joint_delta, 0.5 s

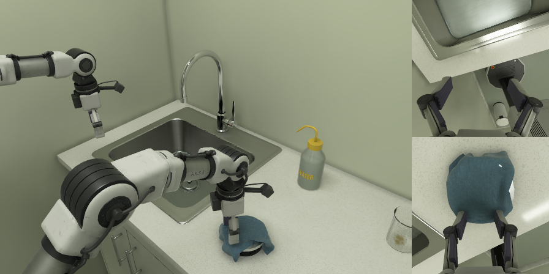R joints 137 4 71 -4 -66 33, 651 -286 961, 0 -1 -100, -57 -82 0, 52. L joints 154 -5 74 5 -80 -19, 578 201 1108, 0 0 -100, -35 -94 0, 96. Torso joints 519. Camera 210 -680 1632, 58 61 -54, 70 -71 -5

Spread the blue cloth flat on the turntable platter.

R511502491499479498490 L501500501500500500500
